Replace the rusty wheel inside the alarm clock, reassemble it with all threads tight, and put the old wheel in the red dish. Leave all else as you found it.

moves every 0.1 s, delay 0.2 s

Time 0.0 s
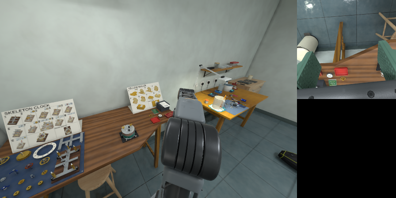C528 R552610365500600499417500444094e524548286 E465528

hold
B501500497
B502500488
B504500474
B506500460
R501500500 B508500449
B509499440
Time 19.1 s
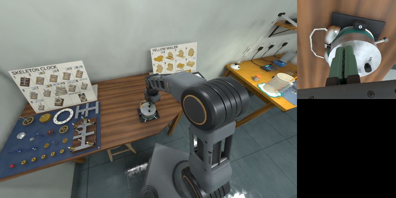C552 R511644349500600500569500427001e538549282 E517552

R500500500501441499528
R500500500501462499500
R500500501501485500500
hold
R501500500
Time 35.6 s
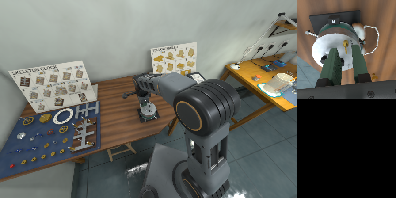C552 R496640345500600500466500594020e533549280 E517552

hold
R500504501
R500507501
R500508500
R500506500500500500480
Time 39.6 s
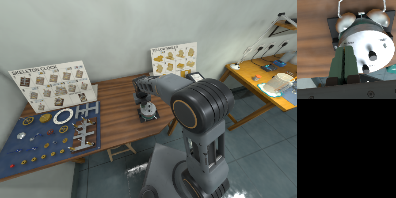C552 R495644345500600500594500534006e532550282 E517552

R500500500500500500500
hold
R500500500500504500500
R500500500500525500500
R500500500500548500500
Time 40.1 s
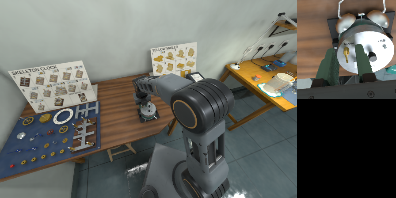C552 R495644345500600500594500534029e532550282 E517552

R500500500500560500500
R500500499500562500500
R501500499500563501500
R500500500500563501500
R500499501499563500500
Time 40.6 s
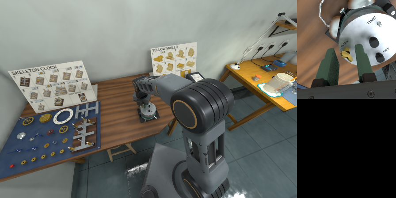C552 R495644345500600500595500468029e532550282 E517552

R500499500499562500500
R500500500500562500500
R501500500500563500500
R500500500500563500500
R500500500500563501500
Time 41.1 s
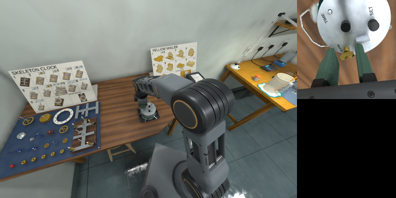C552 R495644345500600500500500400029e532550282 E517552

R500500500500562501500
R500500500499563500500
R500500500499563500500
R500500500500563500500
R500500500500562500500
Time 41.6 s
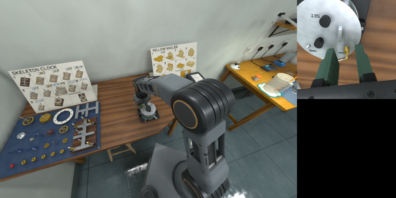C552 R495644345500600500410500457029e532550282 E517552

R500500500500562501500
R500500500500563501500
R501500500500563500500
R500500500499563500500
R500500500500562500500
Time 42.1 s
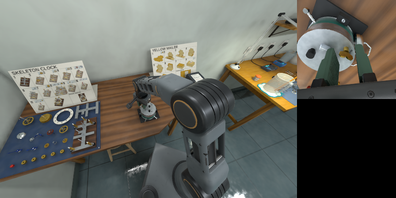C552 R495644345500600500422500563029e532550282 E517552

R500500500500562500500
R500500499500563501500
R500500500500563501500
R501499500500559500500
R500499500500538500500
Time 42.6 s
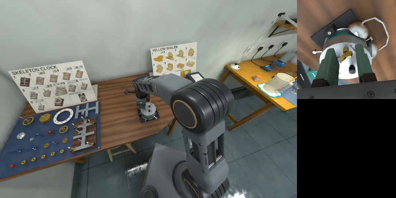C552 R495644345500600500523500597029e532550282 E517552

R500500500
R500500500500502500500
hold
R500500500
R500500500500500500471
hold
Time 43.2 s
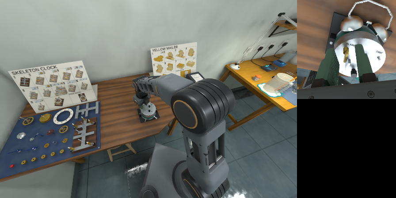C552 R495644345500600500571500570029e532550282 E517552

hold
hold
hold
hold
hold
hold
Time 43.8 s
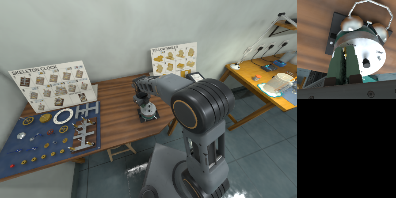C552 R495644345500600500572500570005e532550282 E517552

R500500500500496500500
R500500500500475500500
R500500500500452500500
R500500500500440500500
R500500500500437500500
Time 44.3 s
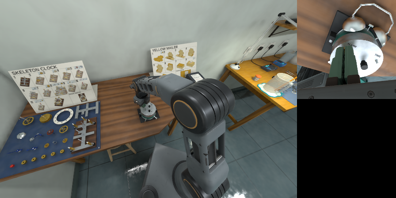C552 R495644345500600500561500579001e532550282 E517552

R500500500501437500500
R500500500501437500500
R500500501500437500500
R501500501500438499500
R500500501501438500500
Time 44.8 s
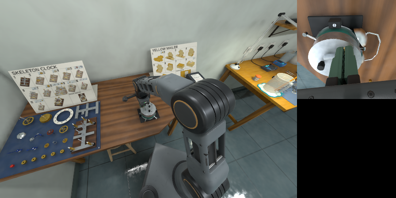C552 R495644345500600500447500585001e532550281 E517552

R500500501501437500500
R500500501501437500500
R500500501501437499500
R500500501501437500500
R500500501501437500500
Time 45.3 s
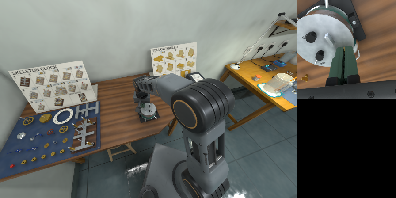C552 R495644345500600499401500489001e532550282 E517552

R500500501501438500500
R500500501501438500500
R500500501501437500500
R500500501501437500500
R500500500501437500500
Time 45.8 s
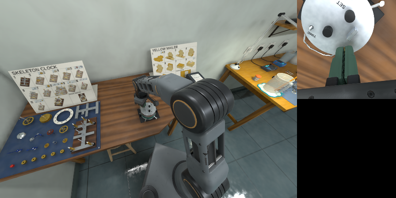C552 R495644345500600499467499406001e532550282 E517552

R500500500501437501500
R500501500500437500500
R500501500500438500500
R500501500500438500500
R500501500501437500500
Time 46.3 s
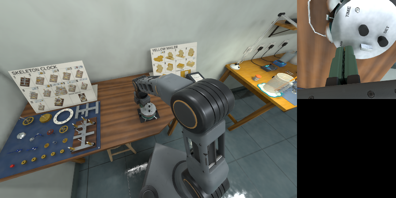C552 R495644345500600500571499430001e532550282 E517552

R500501500500437500500
R500501500500441500528
R500501500500462500500
hold
hold
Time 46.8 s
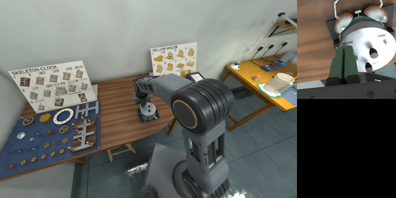C552 R495644345500600500596500529001e532550282 E517552

hold
hold
hold
hold
R501499500500504500500
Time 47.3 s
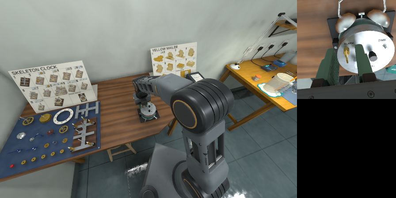C552 R495644345500600500594500534029e532550282 E517552

R501499500500525500500
R500500500500547500500
R500500500500560500500
R500500500500562500500
R500500500500563500500
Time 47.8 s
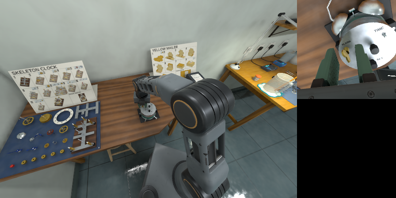C552 R495644345500600500599500490029e532550282 E517552

R500500500500563500500
R500500500500563500500
R500500500500563500500
R500500500500562501500
R500500500500562501500
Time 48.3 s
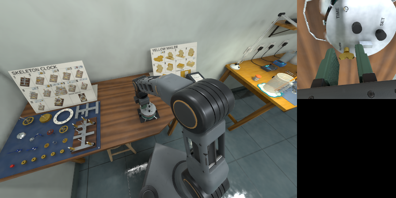C552 R495644345500600500533500406029e532550282 E517552

R500500500499563500500
R500500500499563500500
R500500500500563500500
R500500500500563500500
R500500500500562500500
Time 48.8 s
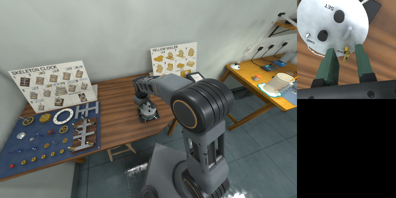C552 R495644345500600500438500422029e532550282 E517552

R500500500500562500500
R500500500500563501500
R500499500500563501500
R501500500499563500500
R500500500499562500500
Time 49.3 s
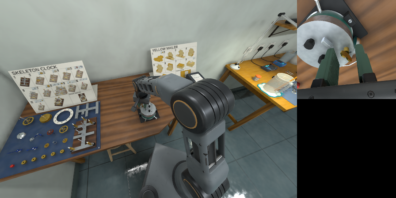C552 R495644345500600500406500534029e532550282 E517552

R500500500500563500500
R500500500500563500500
R500500500500562500500
R500500500500562500500
R500500500500563500500
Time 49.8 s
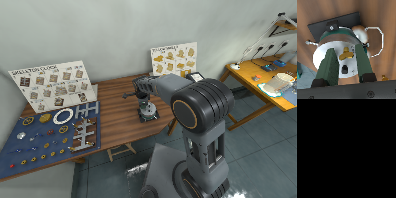C552 R495644345500600500490500599029e532550282 E517552

R500500500500559501500
R500500500500538500500
R501499500500515500500
hold
R500500500
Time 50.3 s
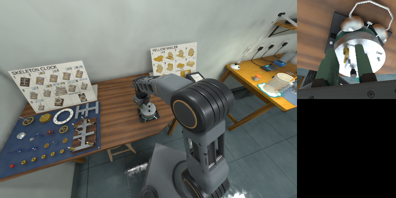C552 R495644345500600500570500572029e532550282 E517552

R500500500500499500471
hold
R500500500
hold
hold
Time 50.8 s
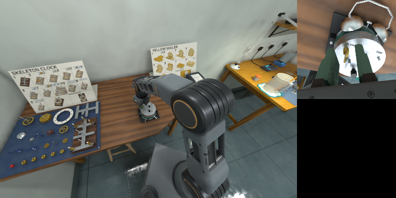C552 R495644345500600500571500570029e532550282 E517552

hold
hold
hold
R500500500500496500500
R500500500500475500500
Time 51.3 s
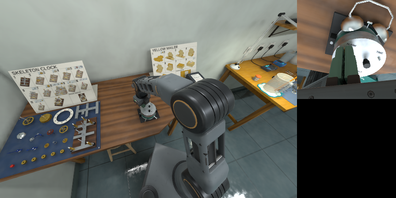C552 R495644345500600500571500570001e532550282 E517552

R500500500500453500500
R501500500500440500500
R501500500501437500500
R501500500501437500500
R501500500500438500500
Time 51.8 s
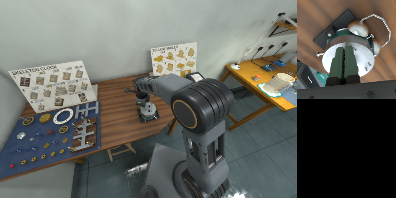C552 R495644345500600500512500599001e532550282 E517552

R501500500500438500500
R500500501500437500500
R500500501501437500500
R500500501501437500500
R500500501501437500500
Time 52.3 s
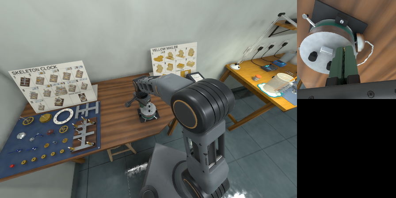C552 R495644345500600500422500563001e532550282 E517552

R500500501501437499500
R500500501501438499500
R500500501501437500500
R500500501501437500500
R500500501501437500500
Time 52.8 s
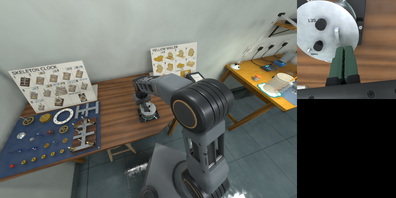C552 R495644345500600499415500447001e532550282 E517552

R500500501501437500500
R500500501501438500500
R500500501501438501500
R500500500500437501500
R500500500500437500500
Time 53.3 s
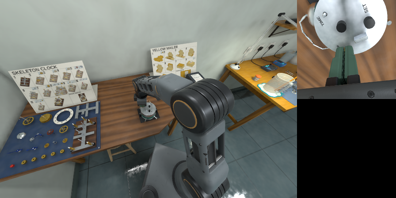C552 R495644345501600500500500400001e532550282 E517552

R500500500501437500500
R500500500501437500500
R500500500500438500500
R500500500500438500500
R500500500501441500528
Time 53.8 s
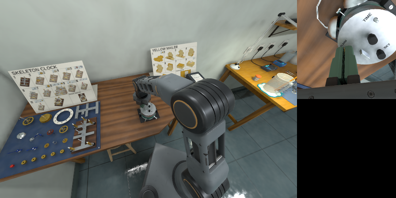C552 R495644345500600500595500468001e532550282 E517552

R500500500500462500500
R500500500500485500500
hold
hold
hold
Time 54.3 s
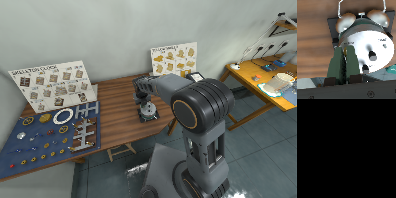C552 R495644345500600500594500534010e532550282 E517552

hold
hold
R501500500500504500500
R501500500500525500500
R500500500500548500500
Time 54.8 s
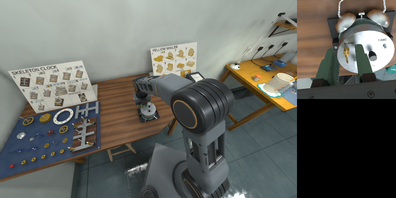C552 R495644345500600500594500533029e532550282 E517552

R500500500500560500500
R500500500500562500500
R500500500500563500500
R500500500500563500500
R500500500500563500500
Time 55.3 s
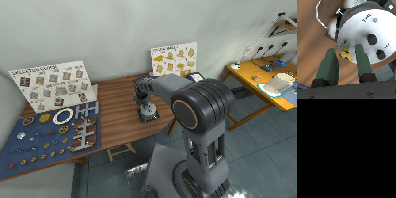C552 R495644345500600500585500447029e532550282 E517552

R500500500500562500500
R500500500500562501500
R500500500500562501500
R500500500499563500500
R500500500499559500471
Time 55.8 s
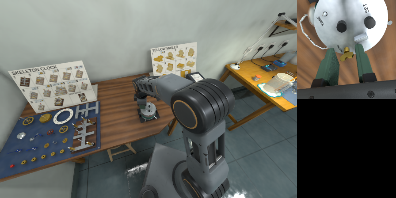C552 R495644345500600500489500401029e532550282 E517552

R500500500500538500500
R501500500500515500500
R500500500
hold
hold
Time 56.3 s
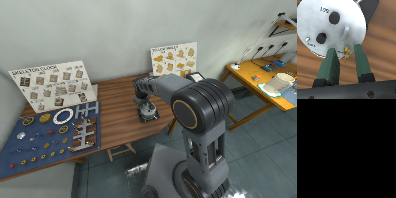C552 R495644345500600500429500430022e532550282 E517552

hold
hold
R500500500500496500500
R500500500500476500500
R500500500500454500500
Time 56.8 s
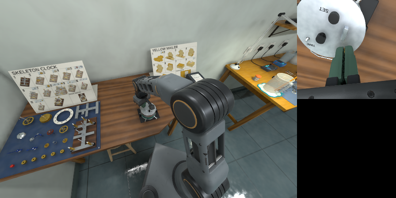C552 R495644345500600500429500429001e532550282 E517552

R500500500500442500500
R500500500501440500500
R500500500501439500500
R500500500500439500500
R500500500500440500500
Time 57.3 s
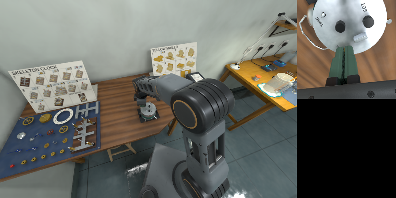C552 R495644345500600500508500400001e532550282 E517552

R501499501500444500500
R501498500500463500500
R500497500
hold
hold
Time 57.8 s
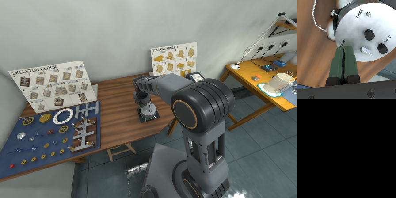C552 R495644345500600499581500442001e532550282 E517552

hold
R502488501500502500500
R506477504500505500500
R519476515501510500500
R532485526500515500500
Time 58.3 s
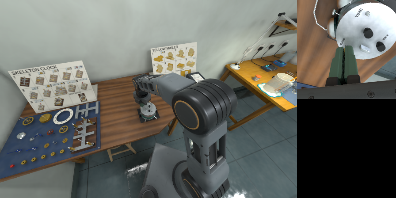C552 R496640345500600500580500440001e533549281 E517552

R540500533500517500500
R542513535500517500500
R541524534500517500500
R539530532500517500500
R534535527500517499500
